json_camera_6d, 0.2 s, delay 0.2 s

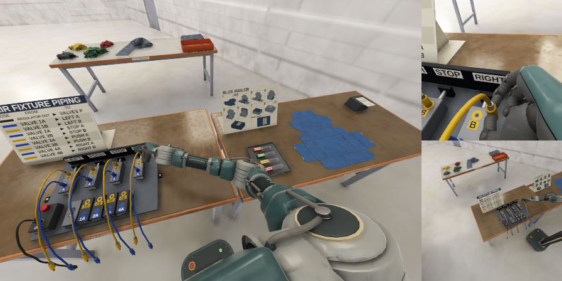R -341 84 704, -68 56 48, -22 -77 59, 2, tips 18 35 106, 19 59 108, 6 43 68, -10 40 61, -20 36 57. Base. Head -23 50. Camera 1562, 0 -63 -77
{"arm": {"position": [-0.341, 0.084, 0.704], "rotation": [-0.700, -0.300, -0.648, -0.219, -0.774, 0.594], "gripper": 0.002, "thumb": [0.018, 0.035, 0.106], "index": [0.019, 0.059, 0.108], "middle": [0.006, 0.043, 0.068], "ring": [-0.010, 0.040, 0.061], "little": [-0.020, 0.036, 0.057]}, "base": [0.000, 0.000, 0.000], "head": [-0.398, 0.880]}

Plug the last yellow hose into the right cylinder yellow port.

{"arm": {"position": [-0.334, 0.085, 0.719], "rotation": [-0.707, -0.307, -0.637, -0.226, -0.756, 0.615], "gripper": 0.000, "thumb": [0.021, 0.058, 0.091], "index": [0.023, 0.037, 0.091], "middle": [0.006, 0.043, 0.068], "ring": [-0.010, 0.040, 0.060], "little": [-0.019, 0.036, 0.057]}, "base": [0.000, 0.000, 0.000], "head": [-0.397, 0.878]}
